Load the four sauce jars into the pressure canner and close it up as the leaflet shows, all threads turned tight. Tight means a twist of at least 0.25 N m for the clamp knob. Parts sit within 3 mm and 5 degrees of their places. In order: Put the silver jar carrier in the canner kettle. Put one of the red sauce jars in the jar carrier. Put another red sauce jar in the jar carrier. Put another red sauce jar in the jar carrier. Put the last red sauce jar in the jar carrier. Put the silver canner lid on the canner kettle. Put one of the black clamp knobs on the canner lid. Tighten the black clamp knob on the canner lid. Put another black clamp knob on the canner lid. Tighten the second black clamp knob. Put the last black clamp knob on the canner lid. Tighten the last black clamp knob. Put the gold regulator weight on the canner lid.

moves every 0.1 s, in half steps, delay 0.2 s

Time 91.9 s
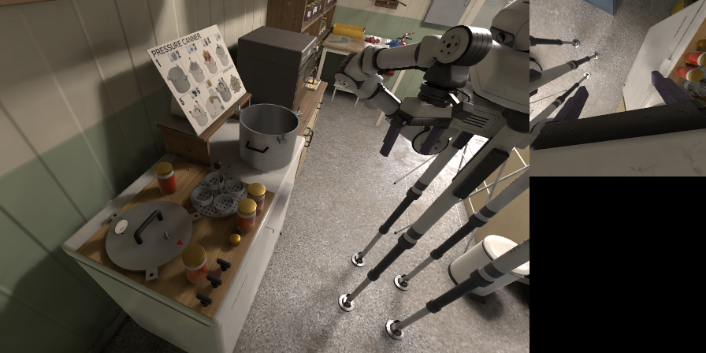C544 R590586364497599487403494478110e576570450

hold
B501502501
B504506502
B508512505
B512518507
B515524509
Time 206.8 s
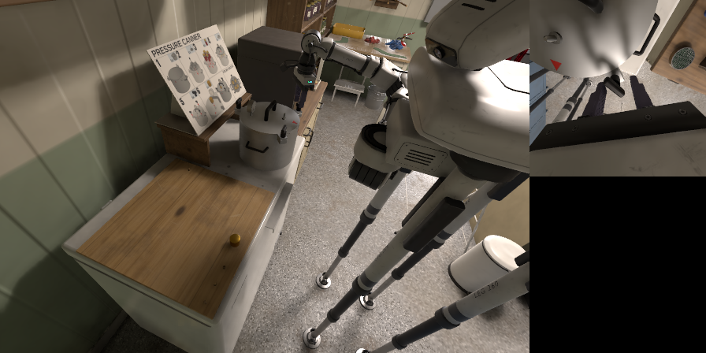C544 R541618479500600500471500596042e625580453

R476500530501462502500
R495502533501460502500e489502505
R511502528500460500500e506486493
R522500523502462499500e513486490
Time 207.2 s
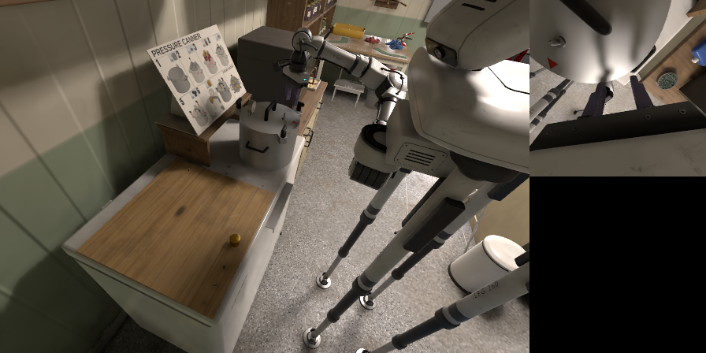C544 R534618483500600500446500584042e618582458

R527500521502462499500
R531500506500460500500
R534500487500460500500
R528500470502460499500e534486478
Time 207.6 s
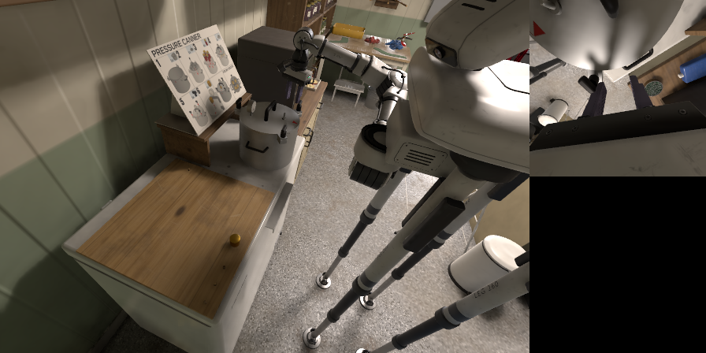C544 R538618488500600500425500566042e619581457

R521500460500460500500e530476475
R505500454499460498500
R492500453499460498500
R481500454500460500500
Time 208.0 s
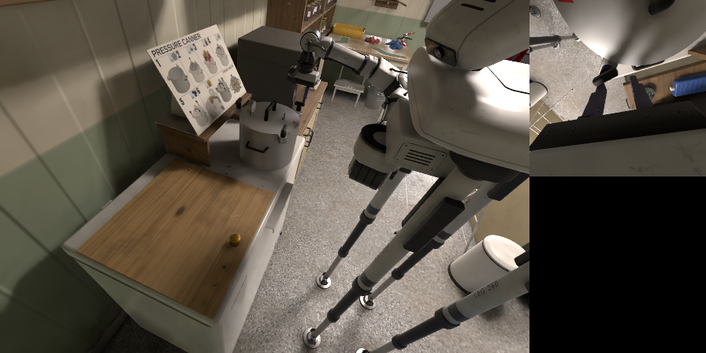C544 R543618483500600500409499541041e626580453

R477500458498462501500
R467500471497462499500
R460502485499462498500
R464502503500460500500
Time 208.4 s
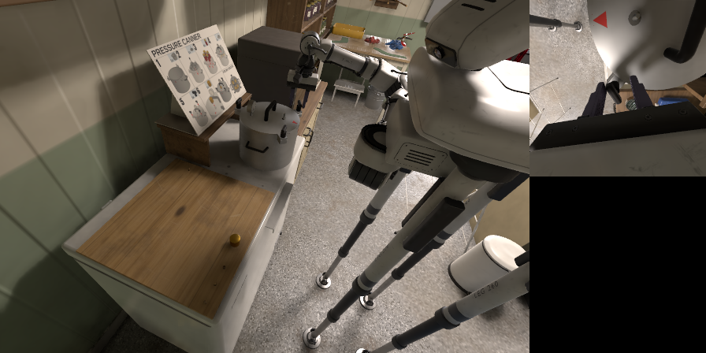C544 R540618474500600500401500514042e625581454

R473500519501460502500e477494508
R484500527501460502500e485482500
R491500528500462500500e489488500
R502500530500462500500e495506504
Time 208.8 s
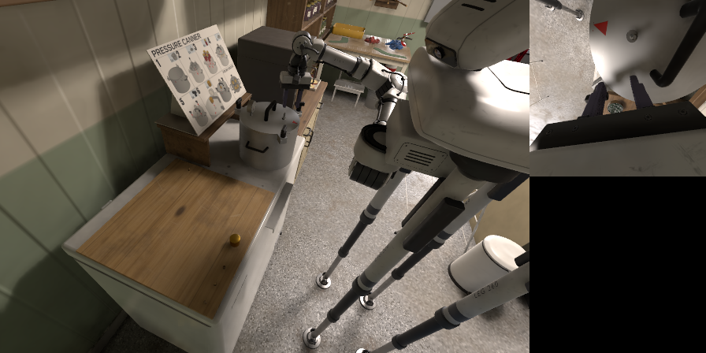C544 R533618474500600500401500485042e619582457

R517500527500460500500e508516503
R532500518500460500500e524510494
R542500510502460499500e537488479
R542500492502460499500e541486475
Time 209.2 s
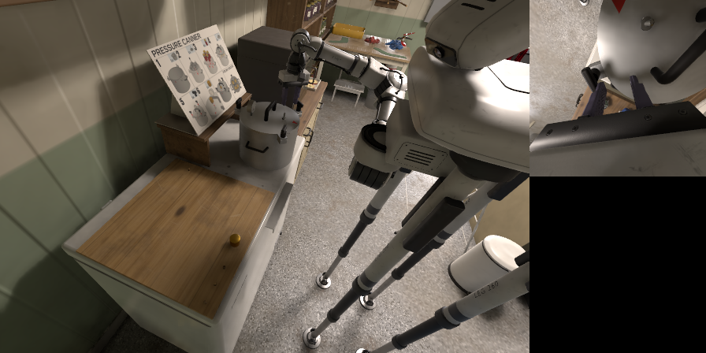C544 R533618479500600499409500458041e618582458

R538500478500464500494
R527500483500478500500
R519500498500492500500
hold
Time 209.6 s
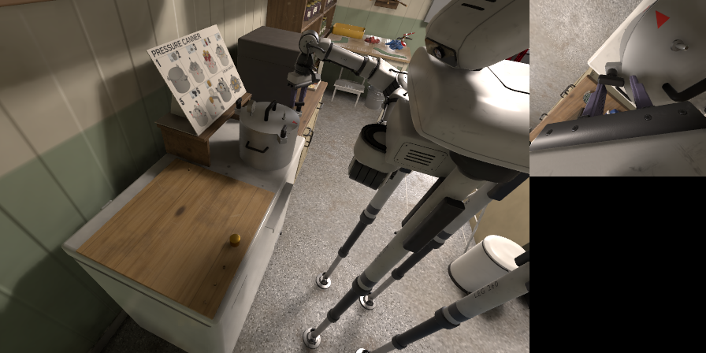C544 R541618478500600500424500435042e626581454

hold
hold
R500500500500500500464
hold
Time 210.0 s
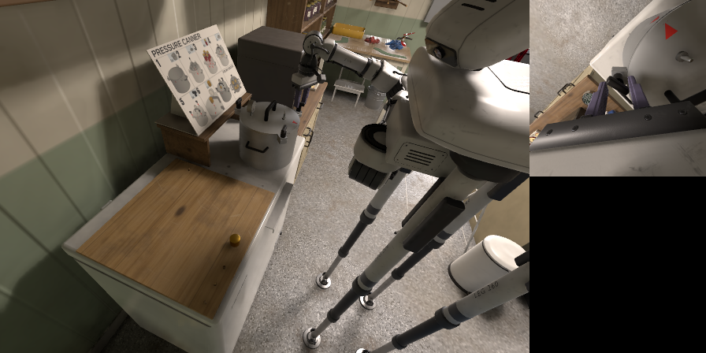C544 R544618478500600500427500432036e628582453

hold
hold
hold
hold
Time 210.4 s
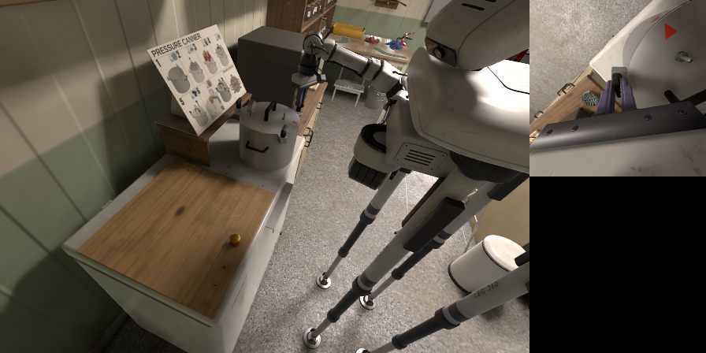C544 R544618478500600500427500432011e628582453

R500500500500522500500
R500500500500562500500
R498500501500592500500
R498500501500602500500e502458481
R500500500500604500500e500478491
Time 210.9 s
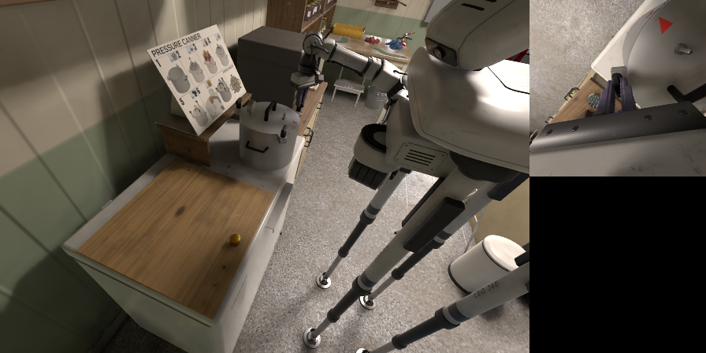C544 R544618478500600500415500447011e628581452

R500500500500604500500e500490496
R500500500498582501500
R500500500500542500500
R500500500500512500500
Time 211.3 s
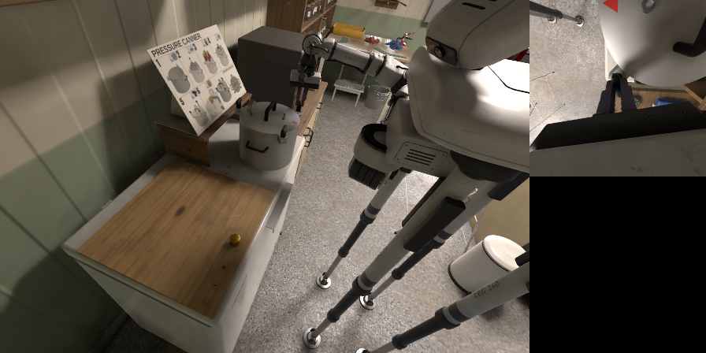C544 R544618478500600500402500518011e628576450

hold
hold
R500500500498540501500e500518509
R500500500498572501500
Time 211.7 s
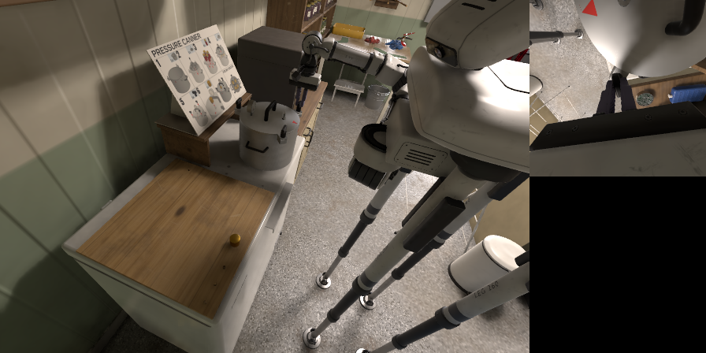C544 R544618478500600500407500536011e628574449

R500500500500558500500
R500500500500524500500
hold
hold
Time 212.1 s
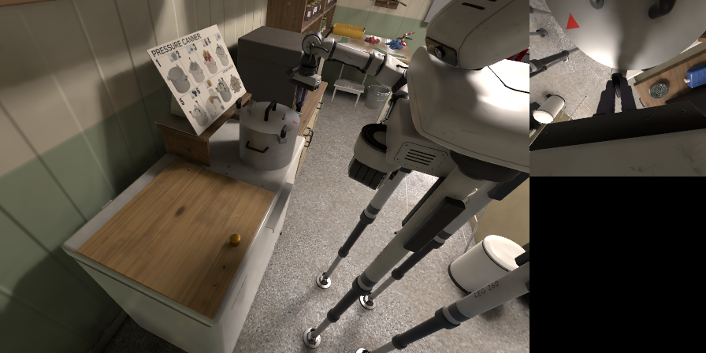C544 R544618478500600500423500564011e628575449

R500500500500502500519
hold
hold
hold
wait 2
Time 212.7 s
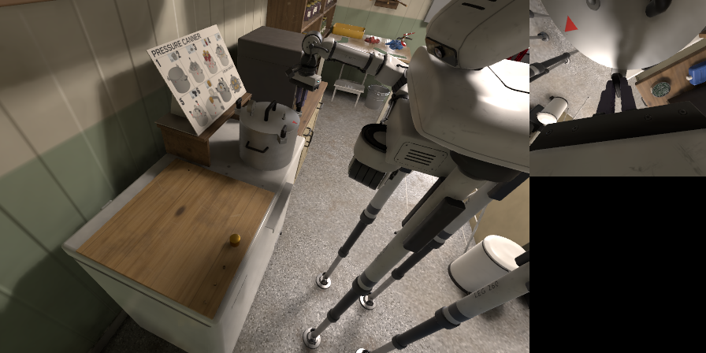C544 R544618478500600500424500565013e628574449

R500496500
R500476500
R498454495501502502500e495498502
R488448464501512506500e499506503
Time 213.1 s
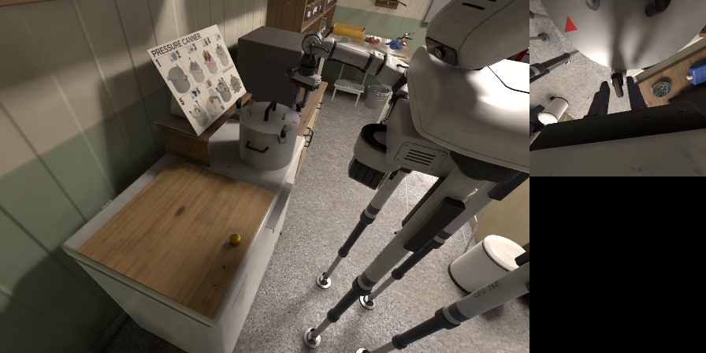C544 R544618478500600500425500566030e628574449

R475456430503522512522e508506499
R466474406505528515500e512508497
R464488396504530518500e508508499
R462496392502532519500e510498493
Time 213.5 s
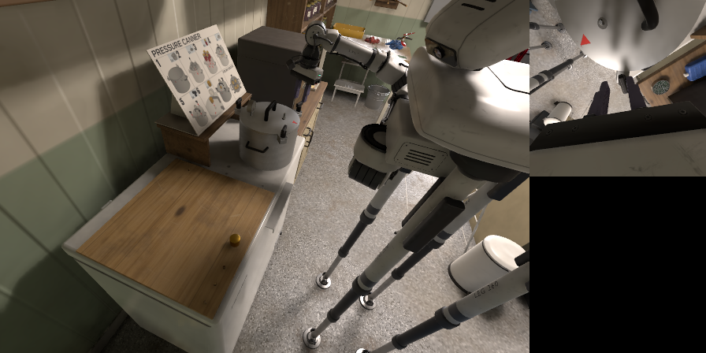C544 R541609471496600501430496571030e628574449

R462498392500530520500e505488491
R461498390499528518500e487496506
R461496390498526516500e474496514
R459492391498522516500e458498523
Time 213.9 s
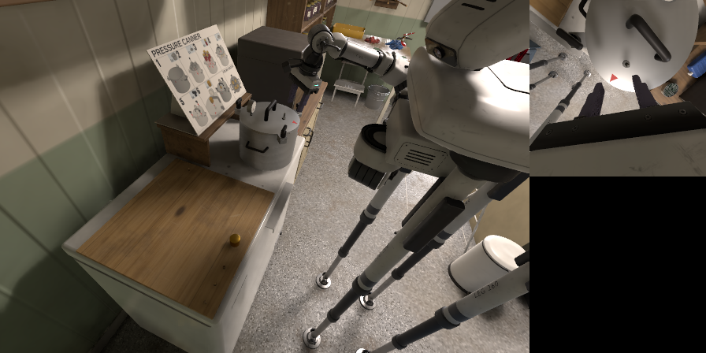C544 R533606450484598507449486585052e629574448

R461490390498520514500e441496529
R461488390497518512500e425488529
R462486392499516512500e408484529
R462486392499514512500e388488529
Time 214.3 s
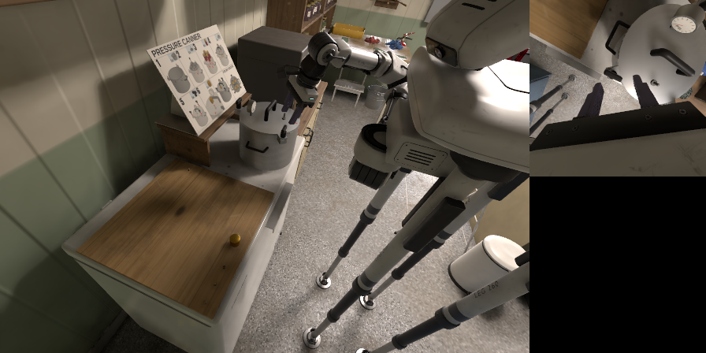C544 R525605427474596510465481592052e621573452

R464490391496514511500e370488524
R464496391495516513500e362484510
R466502390496518515500e357482499
R468512391497522517500e352480484
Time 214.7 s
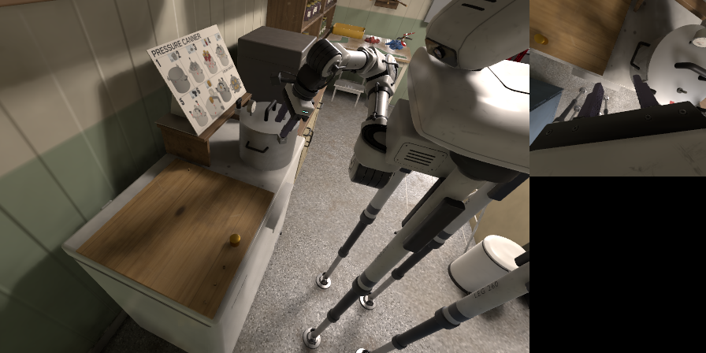C544 R517602405468594513478480595052e599569458

R468518391495524518500e352478468
R472526394492526521500e354482454
R474532395490526522500e356484440
R476542399491528524500e356488425
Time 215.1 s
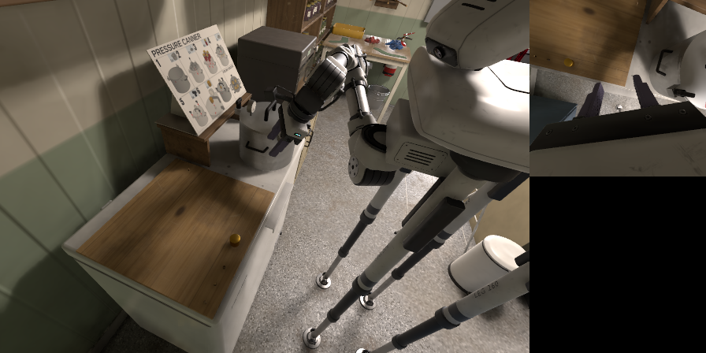C544 R510604383460590516494480598052e569564455

R475550401489528525500e360496410
R475560410489526525500e364514404
R473570420488524523500e374530401
R471582432489520520500e401528409
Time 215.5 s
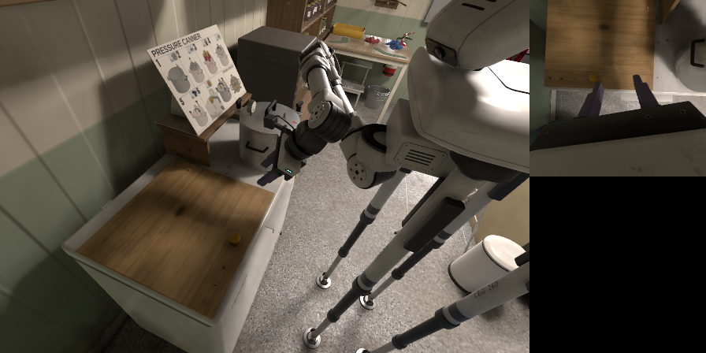C544 R504612362449584520517487598052e539562440

R469592446492516517500e428520419
R469600466494512511500
R467606480495508509500
R465610496495504504500
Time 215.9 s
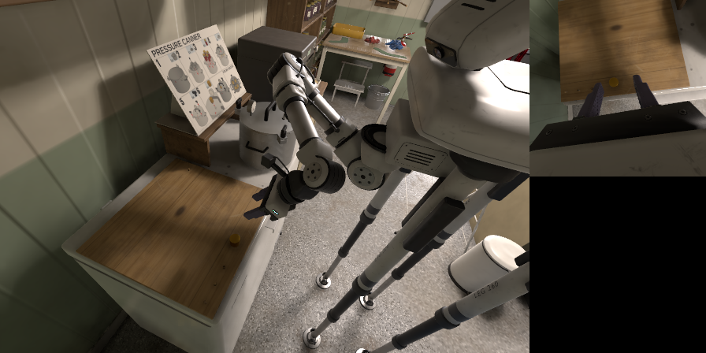C544 R498629347440577523532496595052e517566421

R469604505
R482566508
R494526505500500500500
hold
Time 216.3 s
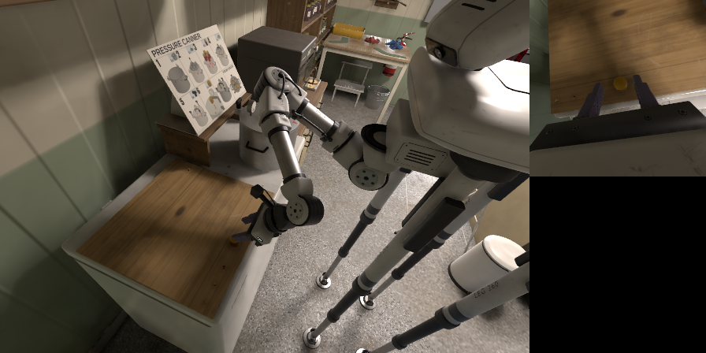C544 R492650345438575524536500593052e509574413

hold
R493522503
R486544504
R485556505
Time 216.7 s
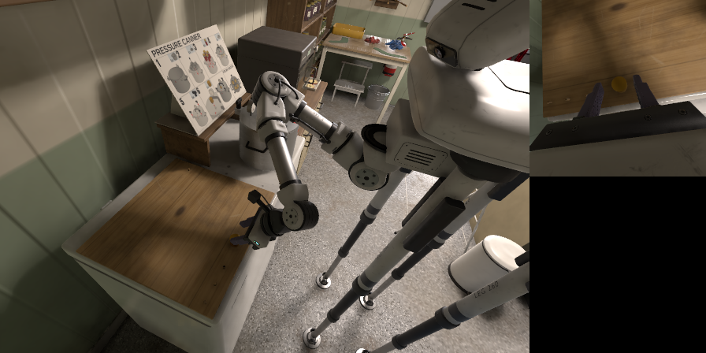C544 R491654345438575524536500593052e508576413

R486552504
R491532504
R496512502
hold
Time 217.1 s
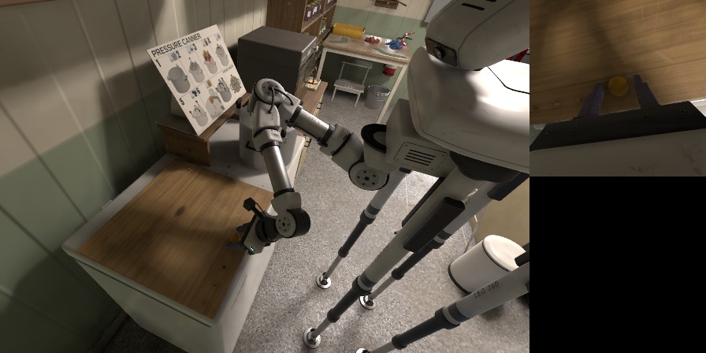C544 R488664346438575524536500593052e505582413

R500500500500500500460
R500500500500500500460
R500500500500500500460
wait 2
R500500500500500500461
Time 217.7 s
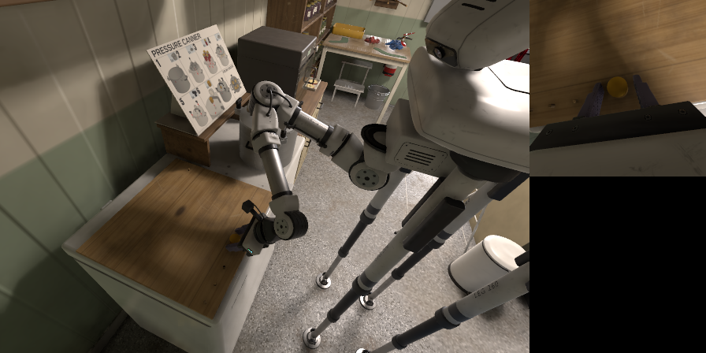C544 R488665346438575524536500593052e505583413

hold
hold
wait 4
R500478500
R501454502
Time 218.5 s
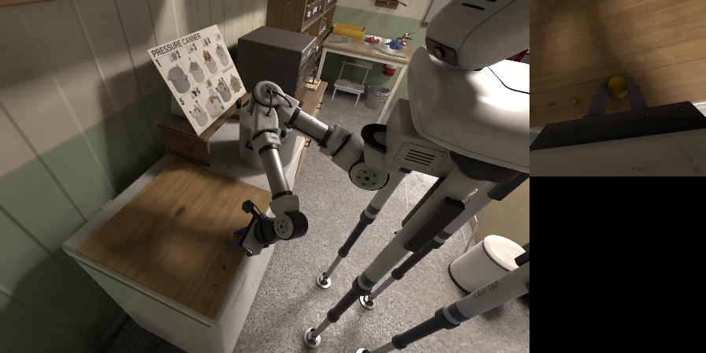C544 R488665346438575524536500593031e505583413

R500424509e526474534
R498406519e534482555
R495400537e549476570
R492406554
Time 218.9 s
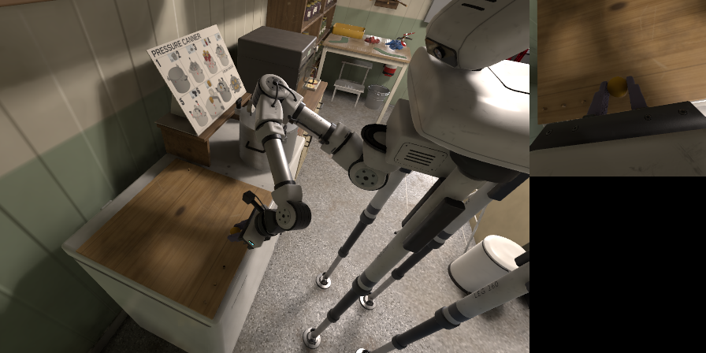C544 R488654347438575524536500593031e508579416

R490414566500502500500
R489418573
R491422577
R492426580
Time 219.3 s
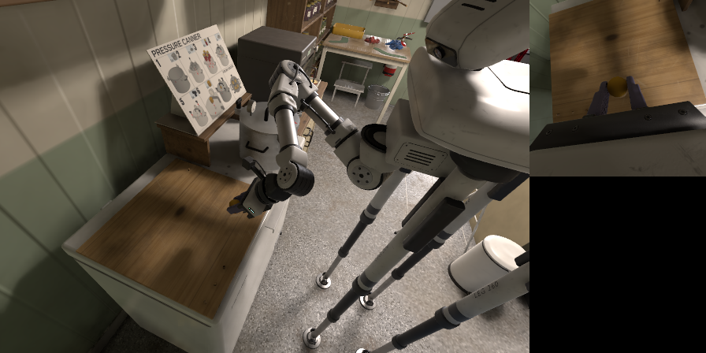C544 R486635359439575524536500593031e521574432

R499430584
R505434588
R515440590501502502500
R522444591500504500500
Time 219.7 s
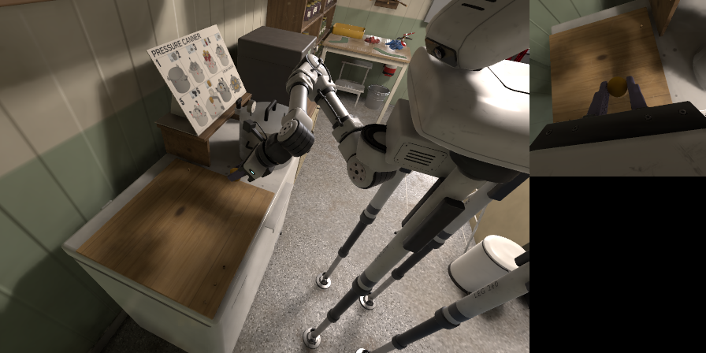C544 R485620376439575524536500593031e540573448

R529450592e609520547
R536456594502502499500
R543466595
R546474596500502500500
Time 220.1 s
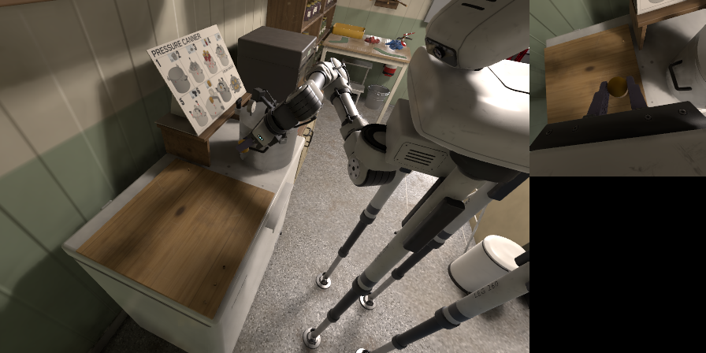C544 R490609395439575524538501593031e562578460

R548482597
R550488596500502500500
R552494595
R552498595
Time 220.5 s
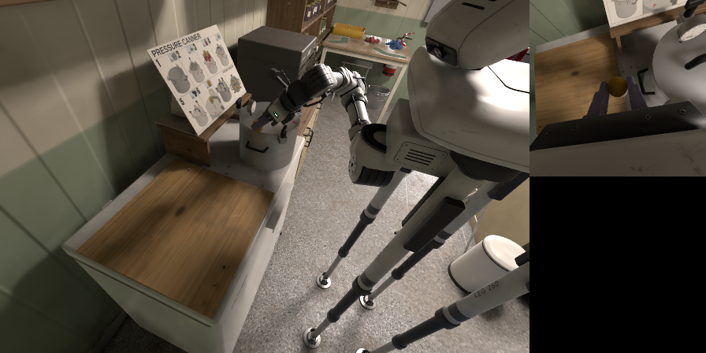C544 R500604415439575525538501592031e585589466

R555502596502502499500
R555506596
R555510596500502500500
R554514594
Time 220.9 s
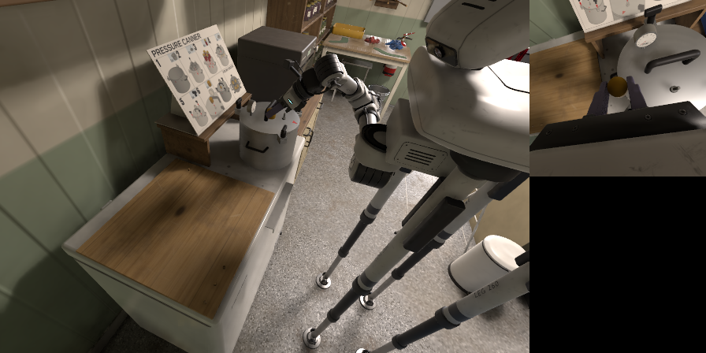C544 R512604434439575526539500592031e606605466

R553524588
R546530578
R529522549
hold
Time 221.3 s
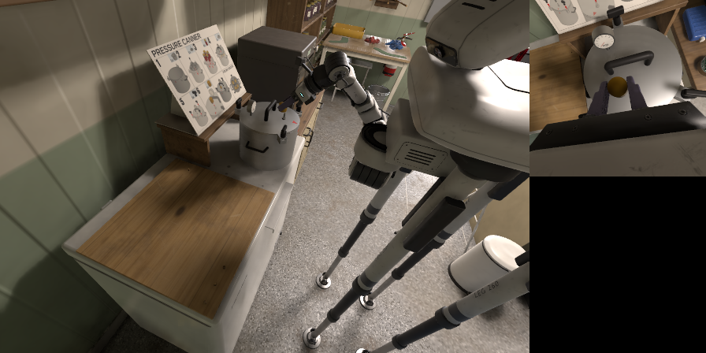C544 R523608453439575526540501592031e622621460

R501500502
hold
R500500500
R499508498e496512500
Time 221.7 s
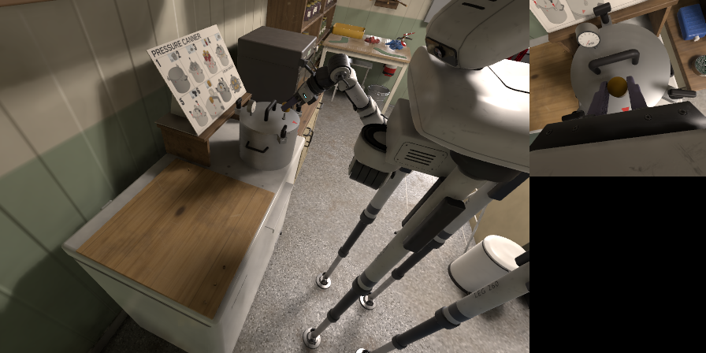C544 R525610457439575526540500592031e626626457

R497518499
R497524499
R500526500
R502526499
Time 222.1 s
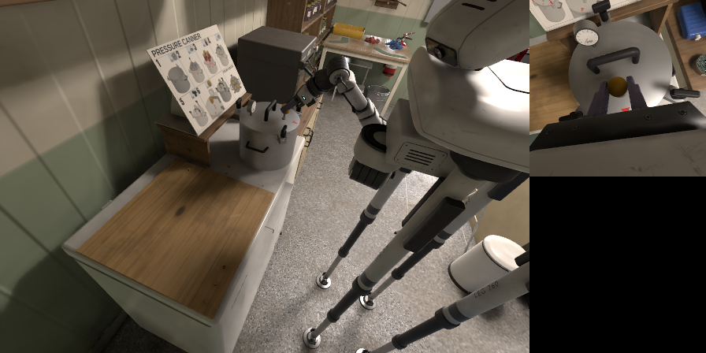C544 R525612457439575526540500592031e625629457

R500524500500500500515
R500516500
R500506500
hold
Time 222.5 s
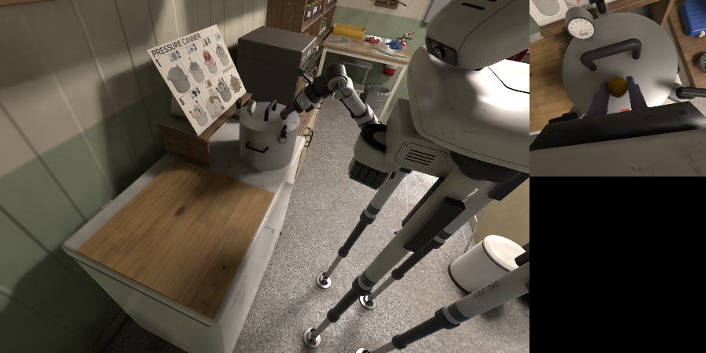C544 R525618457439575526540500592031e626634455

hold
hold
R509456496
R516412493500500500534e506414517
R514386492e506390519
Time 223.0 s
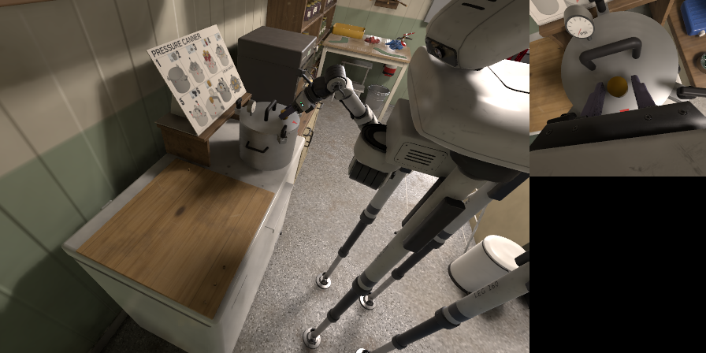C544 R525617457439575526540500592046e626634455

R506386495e509382509
R501388497
R500396500e503398497
R499434498e500436496
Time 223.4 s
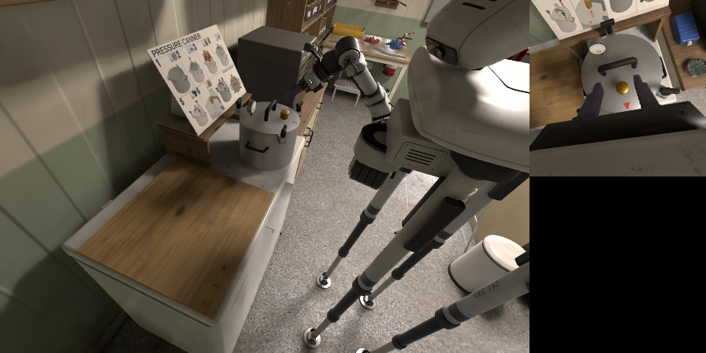C544 R527595456440575526540500592060e627614458

R500474500e501476497
hold
hold
hold
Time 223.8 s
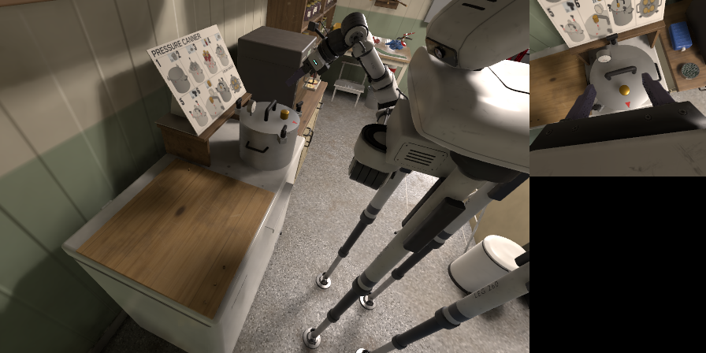C544 R527583456440575526540500592080e627600457

hold
hold
hold
hold
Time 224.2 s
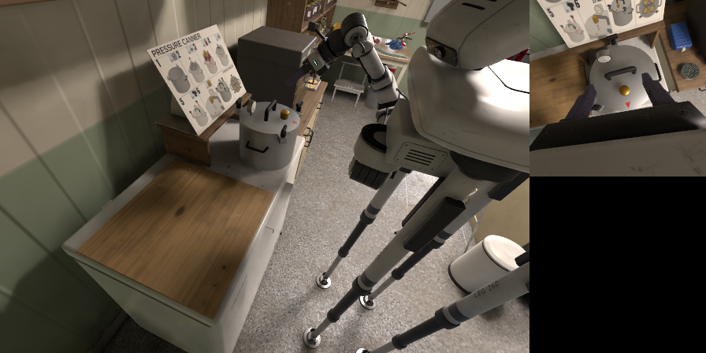C544 R527583456439575526540500592080e627600457

hold
hold
hold
hold
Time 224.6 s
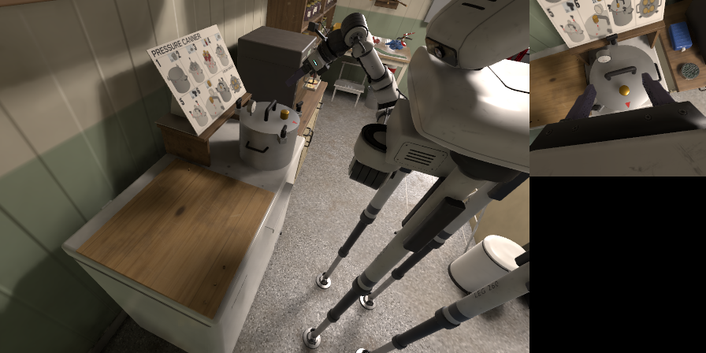C544 R527583456439575526540500592080e627600458

done
